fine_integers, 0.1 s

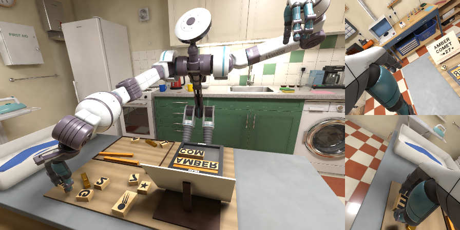R 966 -320 885, 0 -3 -100, -20 -98 3, 40, tips 22 27 153, 29 86 155, 6 87 154. L 535 451 1346, 0 0 -100, -100 0 0, 119, tips 21 14 152, 30 -130 154, 6 -130 154. Base. Camera 1287 231 1288, -90 -31 -32, -31 95 -5
96607,-31985,88488,30944,-3130,73,3984,2166,2656,15299,2931,8634,15470,597,8727,15442,53491,45067,134642,22202,-22198,-34,11900,2137,1351,15194,2991,-12958,15360,575,-13009,15449,0,0,0

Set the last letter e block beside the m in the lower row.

95587,-30651,89232,31041,-1720,22,2533,2338,4344,14976,2950,7432,15212,613,8216,15313,53479,45043,134641,22207,-22201,-45,11900,2137,1351,15194,2991,-12958,15361,575,-13009,15449,-4,2,1
